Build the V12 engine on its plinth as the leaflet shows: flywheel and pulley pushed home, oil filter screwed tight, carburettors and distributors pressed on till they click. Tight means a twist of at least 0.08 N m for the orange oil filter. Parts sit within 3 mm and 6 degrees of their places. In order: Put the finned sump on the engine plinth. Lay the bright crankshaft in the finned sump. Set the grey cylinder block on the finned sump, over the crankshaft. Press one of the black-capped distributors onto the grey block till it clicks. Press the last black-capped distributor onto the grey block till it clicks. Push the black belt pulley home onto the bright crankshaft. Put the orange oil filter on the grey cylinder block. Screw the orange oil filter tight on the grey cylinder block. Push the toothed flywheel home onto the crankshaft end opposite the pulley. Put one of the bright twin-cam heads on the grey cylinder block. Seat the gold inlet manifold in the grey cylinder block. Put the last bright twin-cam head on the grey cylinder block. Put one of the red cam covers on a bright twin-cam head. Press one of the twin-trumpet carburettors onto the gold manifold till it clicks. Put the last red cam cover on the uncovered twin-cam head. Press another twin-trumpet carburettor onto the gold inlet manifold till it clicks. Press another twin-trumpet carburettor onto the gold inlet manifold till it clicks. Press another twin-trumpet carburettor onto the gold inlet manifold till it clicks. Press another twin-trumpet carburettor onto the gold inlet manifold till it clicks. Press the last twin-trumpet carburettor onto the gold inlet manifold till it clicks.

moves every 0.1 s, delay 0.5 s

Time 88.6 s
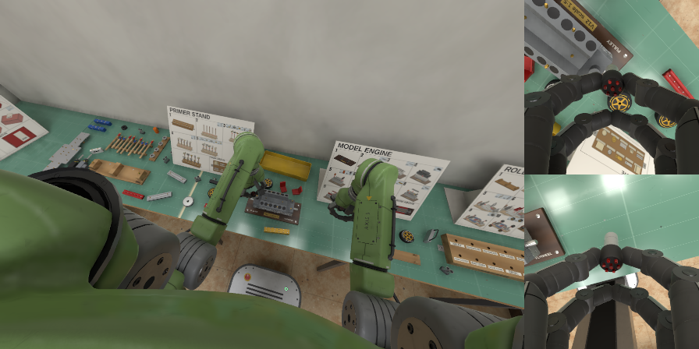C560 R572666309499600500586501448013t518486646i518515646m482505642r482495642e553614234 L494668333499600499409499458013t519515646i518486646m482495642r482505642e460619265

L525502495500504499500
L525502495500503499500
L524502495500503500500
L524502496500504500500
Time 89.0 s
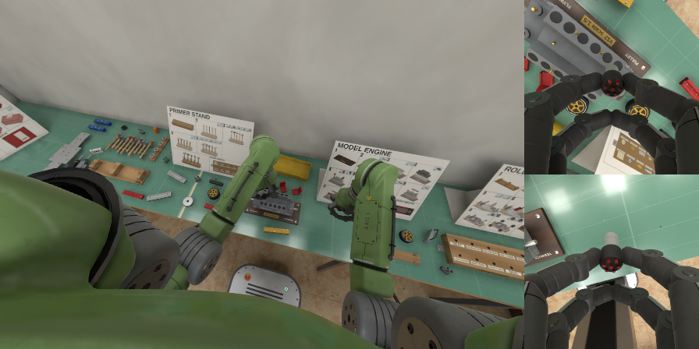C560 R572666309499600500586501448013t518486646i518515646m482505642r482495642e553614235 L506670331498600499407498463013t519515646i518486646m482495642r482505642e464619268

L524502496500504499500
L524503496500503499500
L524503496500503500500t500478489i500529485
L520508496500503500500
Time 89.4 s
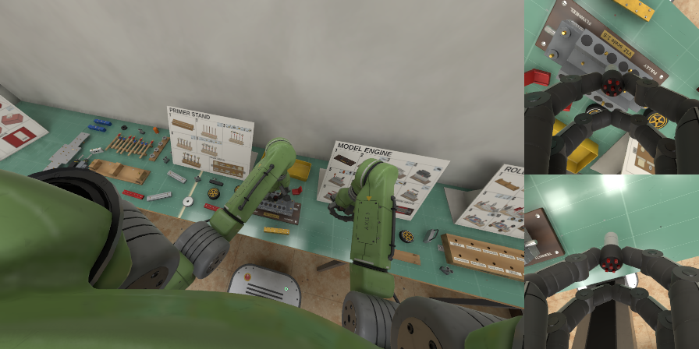C560 R572666309499600500586501448013t518486646i518515646m482505642r482495642e553614234 L517671329498600499405498468013t519515646i518486646m482495642r482505642e468619271

Re501500500 L515513497e508509504
L508517498500501499500
L502517499
L499511499
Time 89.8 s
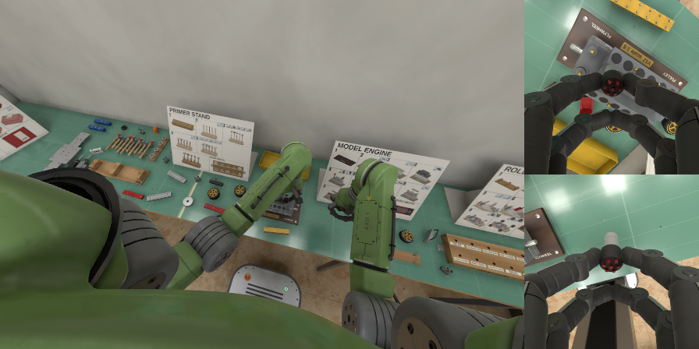C560 R572666309499600500586501448013t518486646i518515646m482505642r482495642e553614234 L527672327498600499404498473013t519515646i518486646m482495642r482505642e474618274

hold
hold
hold
hold
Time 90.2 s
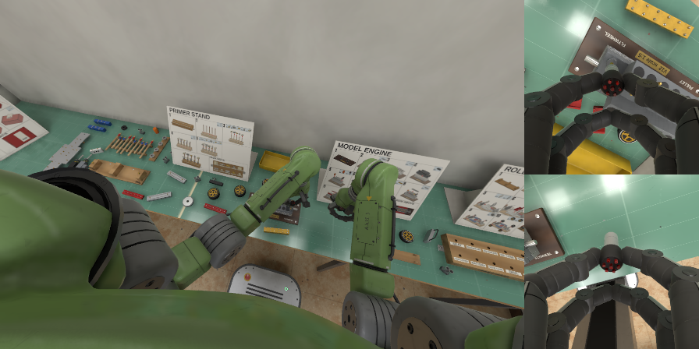C560 R572667309499600500586501449013t518486646i518515646m482505642r482495642e552614234 L531679327498600498403498475013t519515646i518486646m482495642r482505642e476622275

hold
L498499500
hold
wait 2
L499500499
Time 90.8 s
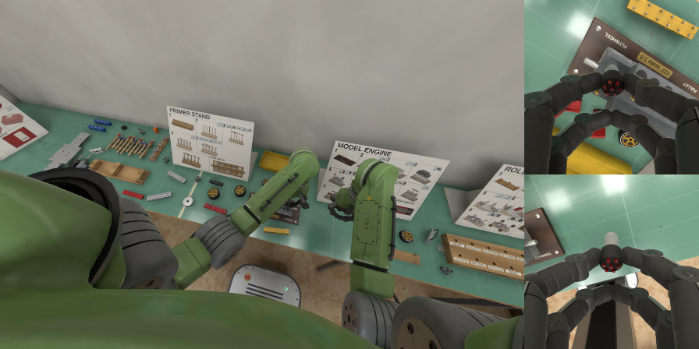C560 R572667309499600500586501448013t518486646i518515646m482505642r482495642e553614234 L531680327498600498403498475013t519515646i518486646m482495642r482505642e476622275

L499502499
L499503499
L500503499501500499500
L500504499
L499505499500500500500
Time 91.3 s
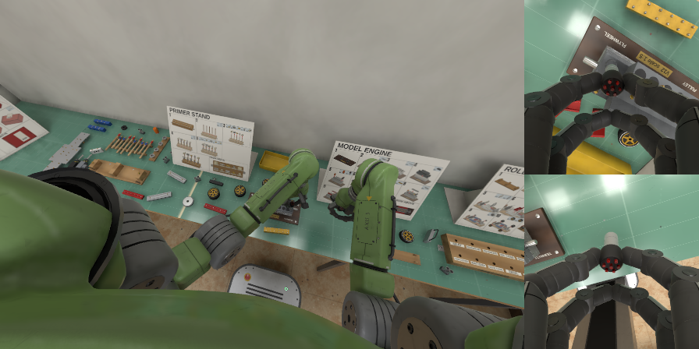C560 R572666309499600500586501448013t518486646i518515646m482505642r482495642e553614234 L531680327498600499403498475013t519515646i518486646m482495642r482505642e476622275

L499504499
L499504499
L499503499
hold
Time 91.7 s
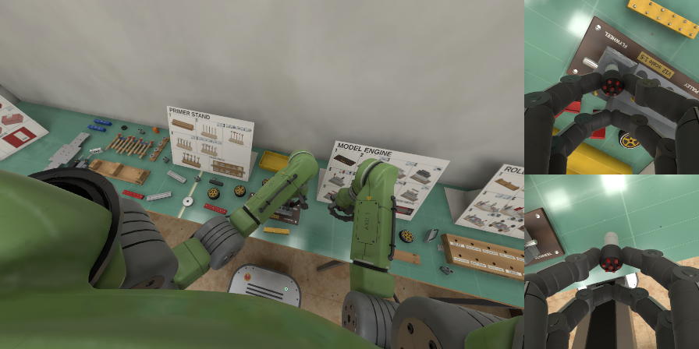C560 R572667309499600500586501448013t518486646i518515646m482505642r482495642e553614234 L531682327499600499403499475013t519515646i518486646m482495642r482505642e475623275

hold
hold
L500504499
L500506499
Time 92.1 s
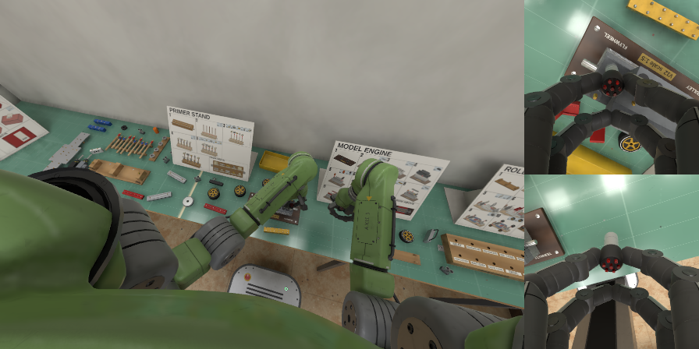C560 R572667309499600500586501448013t518486646i518515646m482505642r482495642e553614234 L531684327499600499403499475013t519515646i518486646m482495642r482505642e475624275

L499508499
L499510499
L498511499
L498511499t500480490i500531483
hold
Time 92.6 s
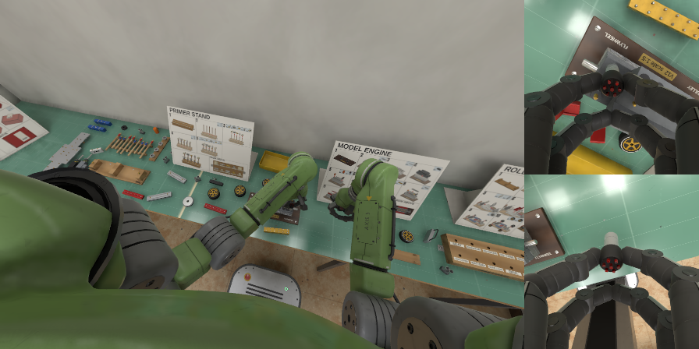C559 R572666309499600501586501448013t518486646i518515646m482505642r482495642e553614235 L532684327499600499403499475013t519514645i518485646m482495642r482505642e476624275

L497509500
L497504500
L497499499
L498498499
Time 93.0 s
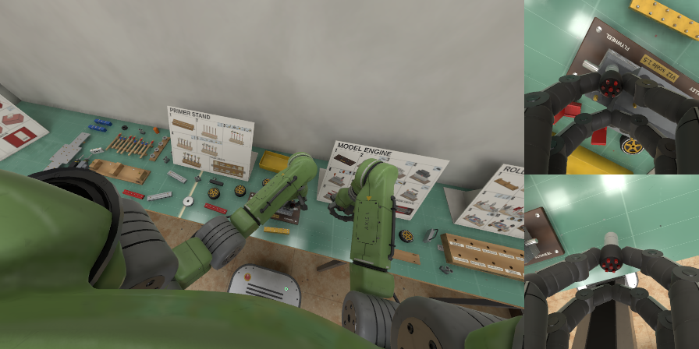C559 R572667309499600501586501449013t518486646i518515646m482505642r482495642e553614235 L532685328500600499403499475013t519514645i518485645m482495642r482505642e476624276

hold
hold
hold
Lt500484493i500524489m500515492r500485492
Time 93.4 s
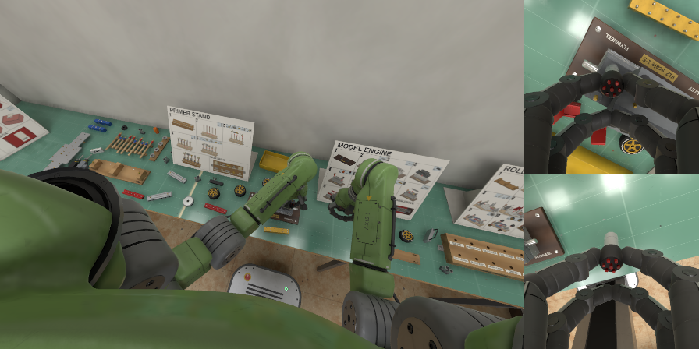C559 R572666309499600501586501448013t518486646i518515646m482505642r482495642e553614235 L531684327499600498403499475013t519515645i518485645m482495642r482505642e476624276

Lt500494498i500508497m500506498r500495498
Lt500501500i500499500m500499500r500501500
Lt500501500m500499500r500501500
Lt500502500i500499500m500498500r500501500
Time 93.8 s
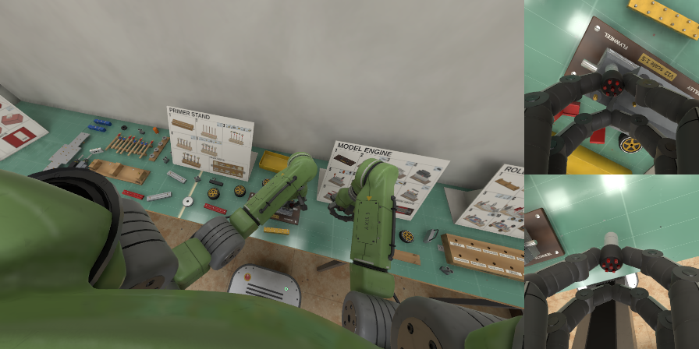C560 R572666309499600500586501448013t518486646i518515646m482505642r482495642e552614234 L531684327499600499403499475013t519515645i518486645m482495642r482505642e475624275

Lt500502500i500499500m500498500r500502500
Lt500503500i500498500m500498500r500502500
Li500498500
Lt500499500
Lt500500501m500493502r500507502
L499497499t500501501i500498501m500491503r500510503
L498485500m500490503r500510503
R497500500500501500500 L493472501500499500500t500503500i500497501m500492502r500508502
R485501506498508501500e501506510 L477472503500494500500t499508500i500492500m500489501r500511501
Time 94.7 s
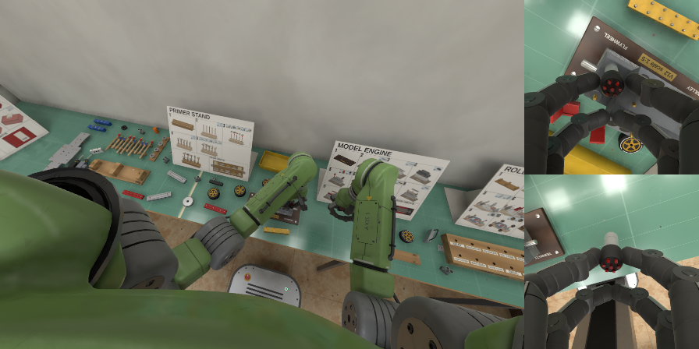C560 R572666309499600500586501448013t518486646i518515646m482505642r482495642e553614234 L531684327499600499403499475022t519519646i518481646m482491643r482509643e475624275

R471503513496515503500 L460479504500488500500t499509500i500491500m500490501r500510501
R461504520495520505500 L450485506500485500500
R456504523495523506500 L446487507500484500500t500503500m500496500r500504500
R455505523495524506500 L445490507500484500500m500498500r500502500
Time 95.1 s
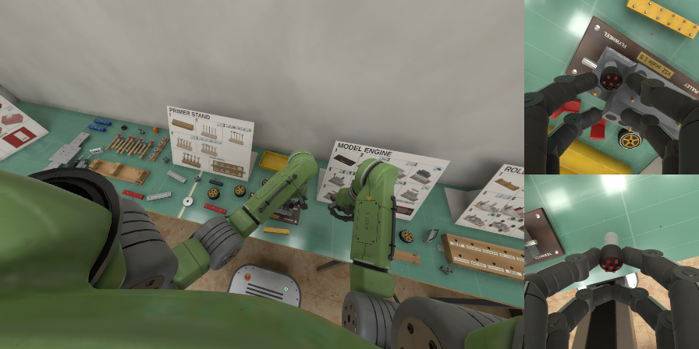C560 R572667309499600500586501448013t518486646i518515646m482505642r482495642e552614234 L531680327499600499403499475024t519520646i518480646m482482646r482518645e475623275

R455505522496525507500e498504515 L446491507500484501500e484501488
R456505521497525508500e498499509 L448493506500485501500e488505490
R458506520497524508500e498497508 L450494505500486501500e491503492
R466510517498519506500 L458496504500488501500
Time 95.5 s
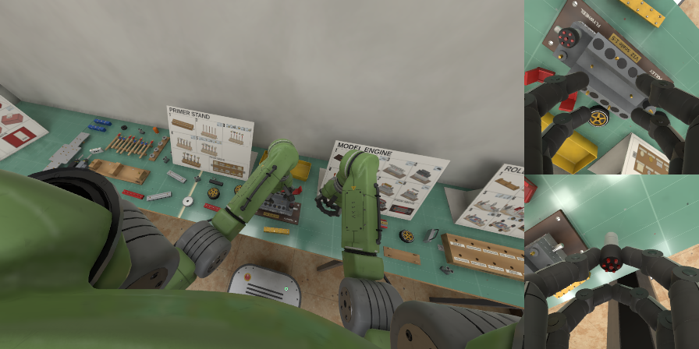C560 R559668316494600495571501430013t518486646i518515646m482505642r482495642e553616241 L514671330500600499409500458042t518529646i518471646m482472647r482528647e468619271

R475514512499513505500 L469497503500491501500
R487518506501507503500 L483499502500495501500
R497518501 L494499500
R501511499
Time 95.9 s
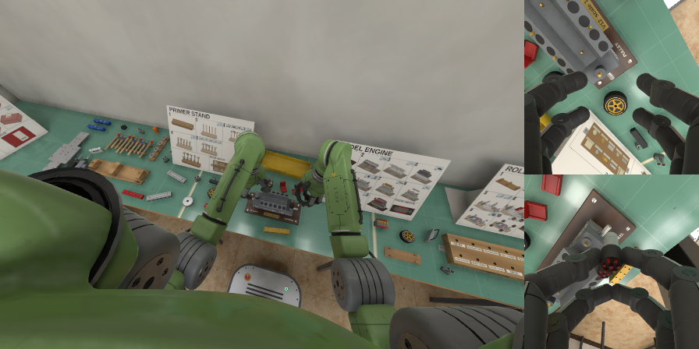C560 R540670325482598493541501409013t518486646i518515646m482505642r482495642e552617251 L492667333501600500421501439043t518529646i518471646m482471647r482529646e460619265

hold
hold
hold
R500500499
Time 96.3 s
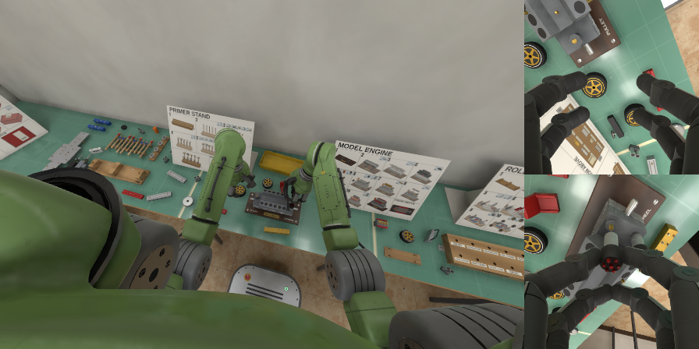C560 R531678330476597495525501403013t518486646i518515646m482505642r482495642e551620256 L481666335501600500428500431043t518529646i518471646m482471647r482529646e459619262

L500500499
Re500524504
R501500500 L501500499
hold
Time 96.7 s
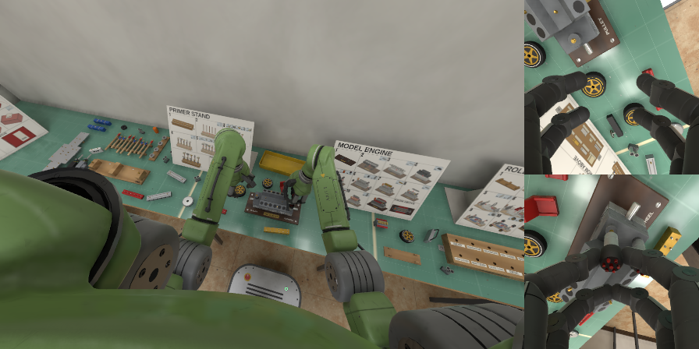C560 R531679330475597496525502403013t518486646i518515646m482505642r482495642e550621256 L480666335500600500428500431043t518529646i518471646m482471647r482529646e458619263

L500500499
hold
hold
R500500498
R500502498499501501500
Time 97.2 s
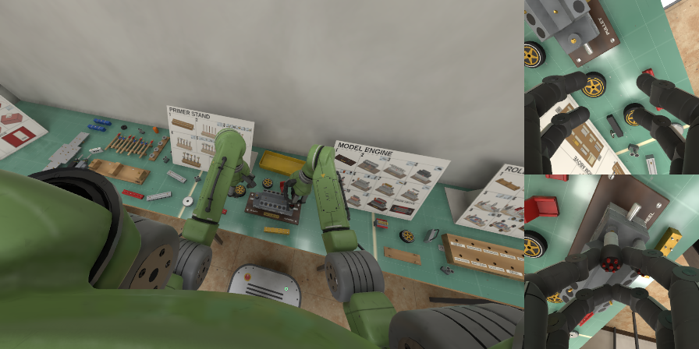C560 R531679330475597496525502403013t518486646i518515646m482505642r482495642e551621256 L481666335500600500428500431043t518529646i518471646m482471647r482529646e458619263

R500503499
R500503499
R500504499
R500504499
R500504499
R500503499
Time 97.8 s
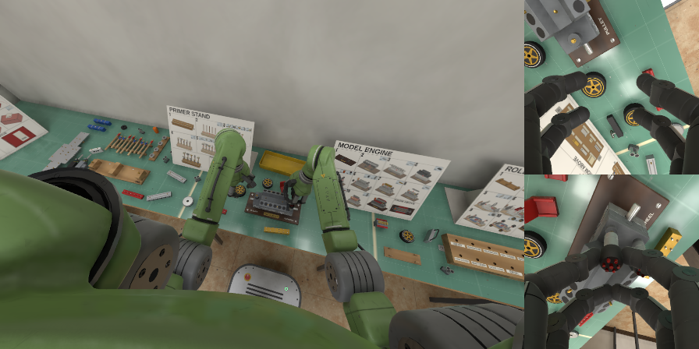C560 R531680330474597495524501403013t518486646i518515646m482505642r482495642e551621256 L481666335500600500428500431043t518529646i518471646m482471647r482529646e458619263

R500502499
R500502499
hold
hold
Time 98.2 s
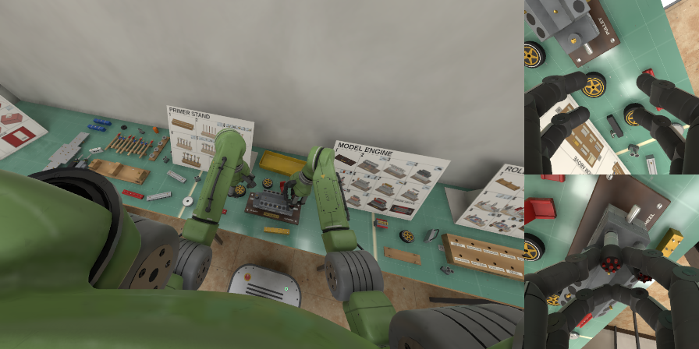C560 R531681330474597495524501403013t518486646i518515646m482505642r482495642e551622256 L481666335500600500428500431043t518529646i518471646m482471647r482529646e458619263

R500505499
R500508499
R500509498
R500511498
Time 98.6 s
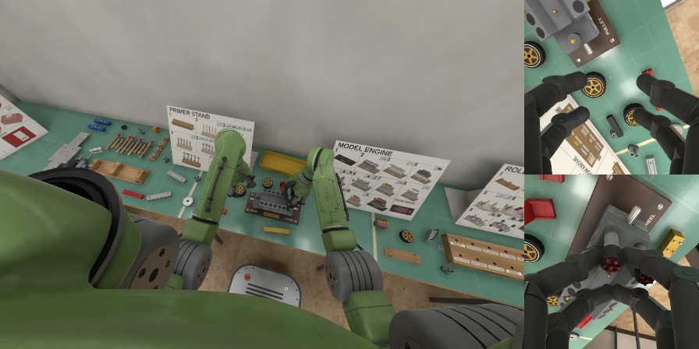C560 R531682330474597495524501403013t518486645i518515646m482505642r482495642e551622256 L481666335500600500428500431043t518529646i518471646m482471647r482529646e458619263

R500511498
R500512498
hold
R500510497
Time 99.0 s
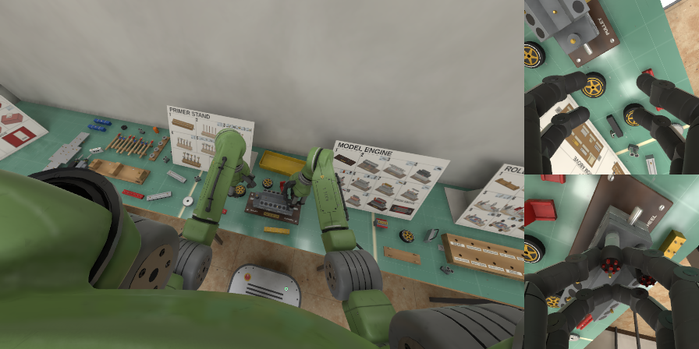C559 R531683331475597495524502403013t518486645i518515645m482505642r482495642e551622257 L481666335500600500428500431043t518529646i518471646m482471647r482529646e459619263

R500505497
R500500498
R500500498
hold
hold
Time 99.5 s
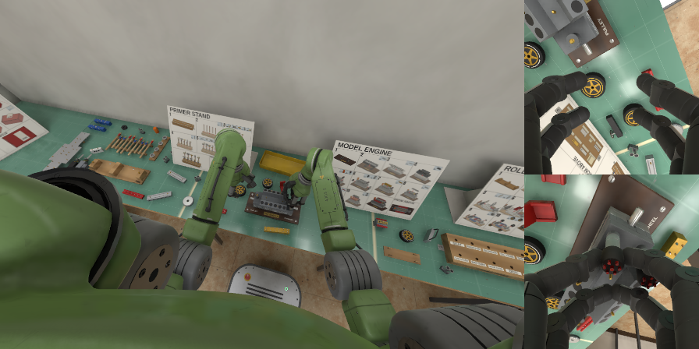C559 R531683332475597496524502403013t518487644i518515645m482505642r482495642e551623257 L481666335500600500428500431043t518529646i518471646m482471647r482529646e459619264

hold
R500499499500500500500
hold
hold
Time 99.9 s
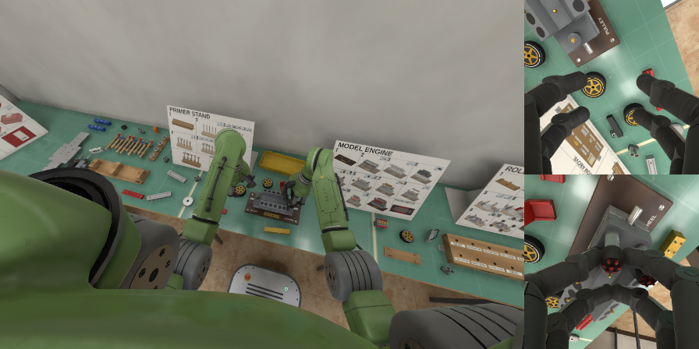C560 R531682330475597495524501403013t518486645i518515645m482505642r482495642e551622256 L481666335500600500428500431043t518529646i518471646m482471647r482529646e459619263

hold
Rt500513495i500480492m500487494r500513494
Rt500502499i500496499m500498499r500502499
Rt500499500i500501500m500501500r500499500
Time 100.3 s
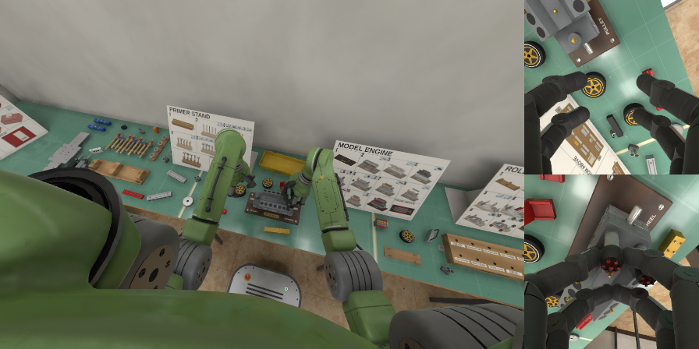C560 R531682330475597495524501403013t518486645i518515645m482505642r482495642e551622256 L481666335500600500428500431043t518529646i518471646m482471647r482529646e458619263

Rt500499500i500501500m500502500r500498500
Rt500499500i500502500m500502500r500498500
Rt500498500i500502500m500503500r500497500
Rt500497500i500503500
hold
Ri500501500m500507501r500493501
Rt500499501i500501501m500509503r500491503
R501495499t500499501m500509503r500491503
R505483499500500501500t500498501m500507503r500493503
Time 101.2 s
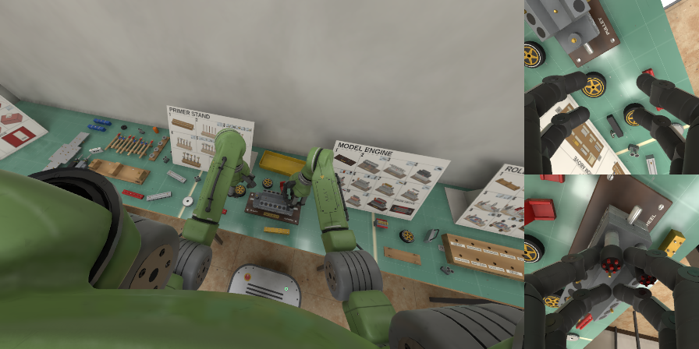C560 R531682330475597495524501403021t518482645i518519646m482509643r482491643e551622256 L481666335500600500428500431043t518529646i518471646m482471647r482529646e458619263

R512476496500501500500i500501500
R523478488501504496500m500503501r500497501
R533483481501506493500t500499500m500502500r500498500
R539487477501507492500
R542490476500508492500e504500477
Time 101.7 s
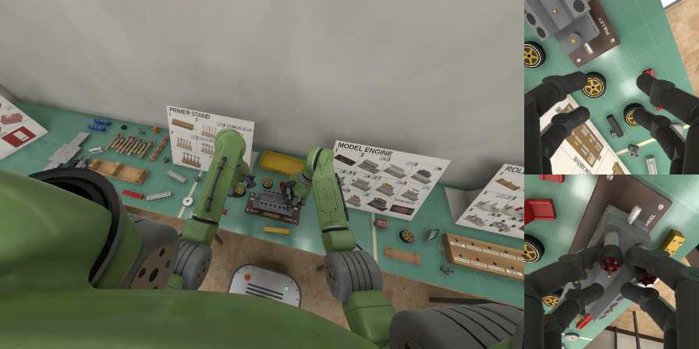C560 R531682330475597495524501403025t518480646i518521647m482517645r482483645e551622256 L481666335500600500428500431043t518529646i518471646m482471647r482529646e458619263

R542491476500509491500e503506479 Le500500501
R541492477500508491500e501503481
R540492478500508491500e501500483
R536493480499507492500e500502487 Le500499500
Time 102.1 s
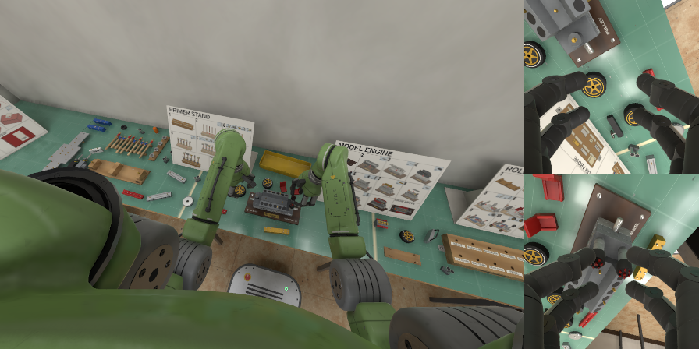C560 R540673326479598498519502402027t518478647i518521647m482521647r482479647e552619250 L481666335500600500428500431043t518529646i518471646m482471647r482529646e458619262

R528495483499506493500
R519496488499504495500
R509498493
hold
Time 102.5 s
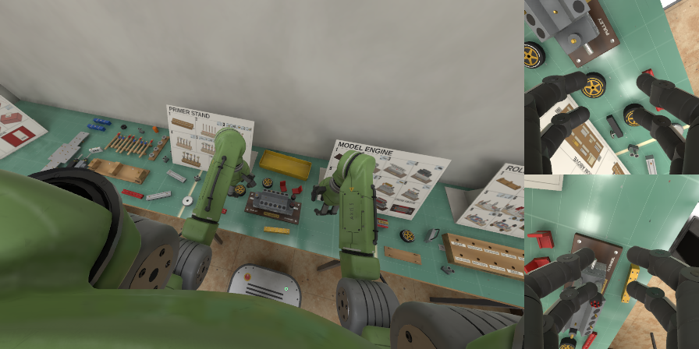C560 R560668315492600501506502400028t518478647i518522647m482522647r482478647e553619238 L481665335500600500428500431043t518529646i518471646m482471647r482529646e458618263

R500500499
hold
B500501500
B500505500
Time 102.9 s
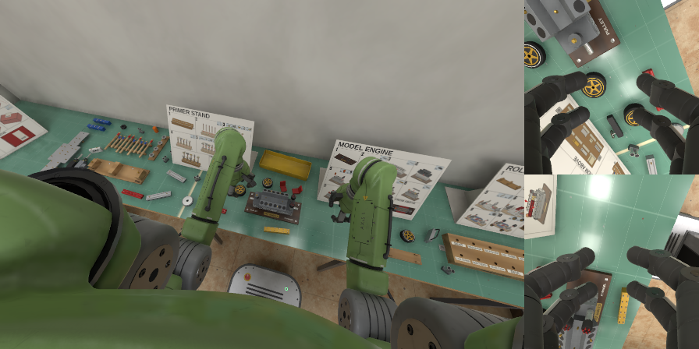C560 R571665309499600501499501400028t518478647i518522647m482522647r482478647e553619236 L481665335500600500428500431043t518529646i518471646m482471647r482529646e458618263

R499499499 B500511500
B500518500
B500525500
B500531500
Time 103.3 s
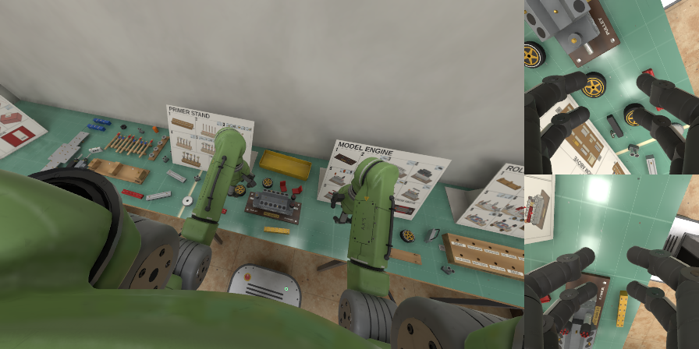C560 R572665309500600501498501400028t518478647i518522647m482522647r482478647e553619235 L481665335500600500428500431043t518529646i518471646m482471647r482529646e458618263

B500537500
B500543500
B500548500
B500552500
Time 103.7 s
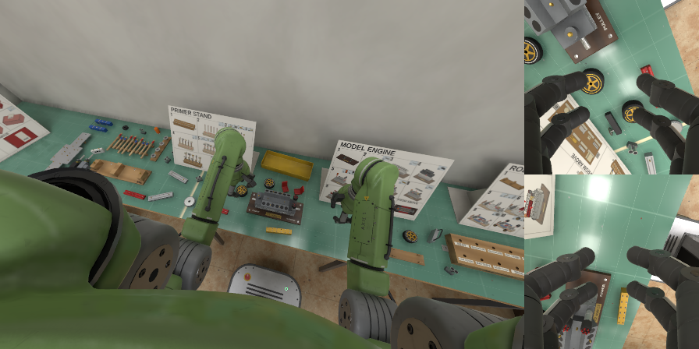C559 R571665309500600501498501400028t518478647i518522647m482522647r482478647e550619236 L480665335500600500428500431043t518529646i518471646m482471647r482529646e455618264

B501555500
B501559500
B500562500
B500564500
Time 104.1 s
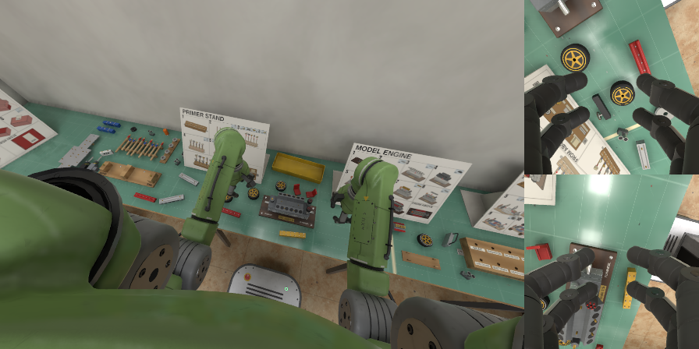C560 R571665309500600501499501400028t518478647i518522647m482522647r482478647e550619236 L480665335500600500428500431043t518529646i518471646m482471647r482529646e455618264

B500565501
B500566501
B500566500
B500565500
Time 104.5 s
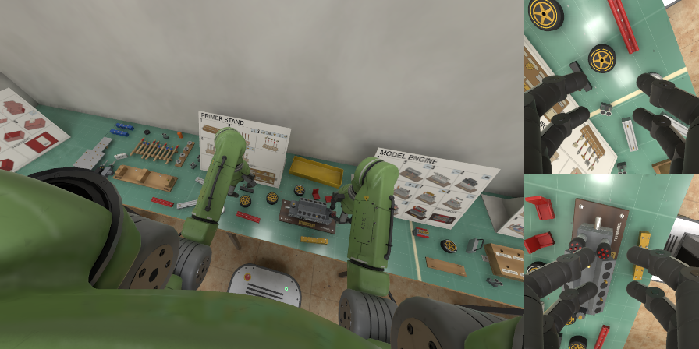C560 R571665309500600501498501400028t518478647i518522647m482522647r482478647e549619236 L480665335500600500428500431043t518529646i518471646m482471647r482529646e454618264

B500563500
B500561500
B500558500
B500555500
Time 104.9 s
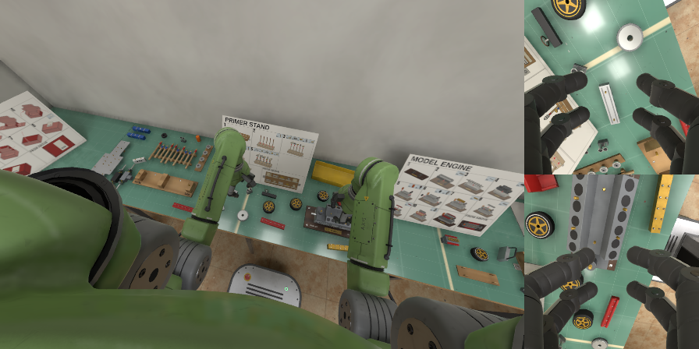C560 R572665309500600501498501400028t518478647i518522647m482522647r482478647e550619236 L481665335500600500428500431043t518529646i518471646m482471647r482529646e455618264

B501551500
B501547500
B500541500
B500536500
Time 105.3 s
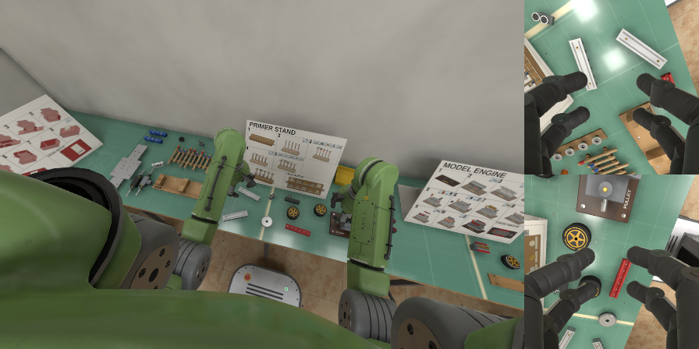C560 R572665309500600501498501400028t518478647i518522647m482522647r482478647e551619236 L481665335500600500428500431043t518529646i518471646m482471647r482529646e456618263

B500530500
B500524500
B500516500
B500510500
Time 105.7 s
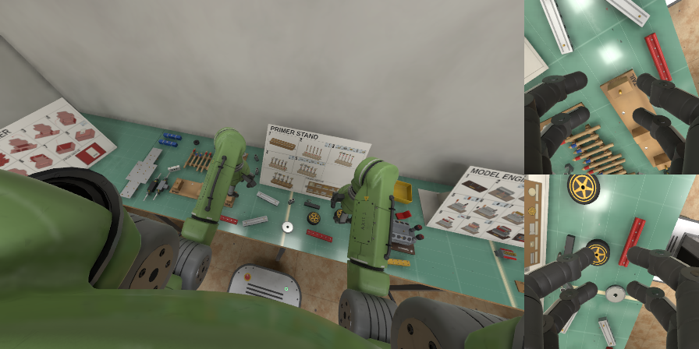C560 R572665309500600501498501400028t518478647i518522647m482522647r482478647e554619235 L481665335501600500428500431043t518529646i518471646m482471647r482529646e459618263

B500505500
B505509500
B512519500
B520532500
